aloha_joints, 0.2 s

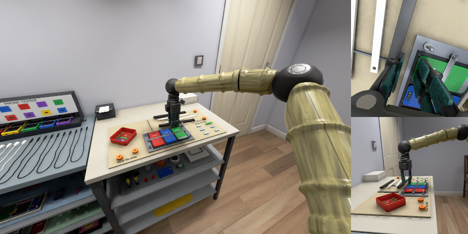R joints 118 22 61 86 -61 -77 -58, 816 -28 44, -1 0 -100, -93 -36 1, 29. Torso joints 401. Camera 140 -5 475, 87 -4 -50, -5 -100 0
[2.066, 0.386, 1.072, 1.496, -1.073, -1.346, -1.004, 0.26, 0.401]

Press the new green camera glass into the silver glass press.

[2.079, 0.386, 1.071, 1.497, -1.071, -1.346, -1.004, 0.26, 0.401]
